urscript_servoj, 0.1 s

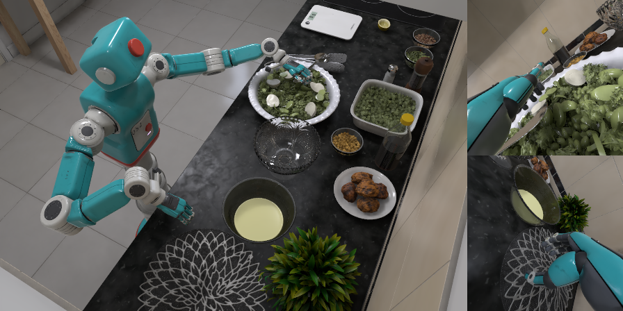R joints 69 70 -49 123 -109 78 -146, 346 -188 1036, 0 0 -100, 97 26 0, 41, tips 10 6 82, 14 56 82, 3 56 82, -8 56 81, -18 58 72. L joints 44 56 1 52 88 -57 -33, 432 411 1002, 44 -27 -85, -90 -9 -43, 0, tips 42 -63 52, 15 -53 69, 3 -55 73, -8 -52 70, -21 -45 60. Torso joints 382. Camera 719 -502 1936, -31 49 -82, 88 48 -4
servoj([1.2076, 1.2252, -0.8551, 2.1516, -1.8937, 1.3619, -2.5433]) # right
rq_move(90) # right
set_thumb([0.010, 0.006, 0.082]) # right
set_index([0.014, 0.056, 0.082]) # right
set_middle([0.003, 0.056, 0.082]) # right
set_ring([-0.008, 0.056, 0.081]) # right
set_little([-0.018, 0.058, 0.072]) # right
servoj([0.7636, 0.9746, 0.0096, 0.9077, 1.5307, -0.9869, -0.5818]) # left
rq_move(255) # left
set_thumb([0.042, -0.063, 0.052]) # left
set_index([0.015, -0.053, 0.069]) # left
set_middle([0.003, -0.055, 0.073]) # left
set_ring([-0.008, -0.052, 0.070]) # left
set_little([-0.021, -0.045, 0.060]) # left
set_torso([0.382])

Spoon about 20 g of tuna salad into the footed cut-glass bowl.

servoj([1.2074, 1.2246, -0.8555, 2.1506, -1.8942, 1.3615, -2.5437]) # right
rq_move(89) # right
set_thumb([0.010, 0.005, 0.082]) # right
set_index([0.014, 0.055, 0.083]) # right
servoj([0.7350, 0.9437, 0.0278, 0.8697, 1.5453, -0.9620, -0.6453]) # left
set_thumb([0.043, -0.063, 0.052]) # left
set_middle([0.003, -0.056, 0.073]) # left
